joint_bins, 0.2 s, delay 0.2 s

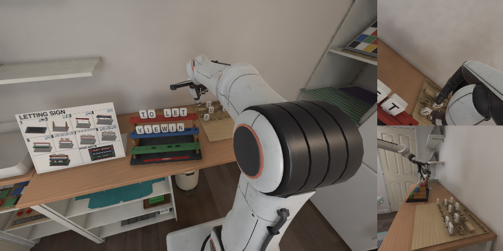R joints 3 2 103 -30 37 3, 681 -71 243, 11 -21 -97, 99 -10 14, 5, tips 21 47 177, 22 86 178, 9 61 105, -14 58 93, -30 55 84. Torso joints 463. Base. Camera 23 137 677, 73 -18 -66, -23 -97 0

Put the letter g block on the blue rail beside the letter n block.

142 149 108 156 123 94 9 128 128 128 128 128 128 128 128 128 128 128 128 128 128 128 128 128 128 128
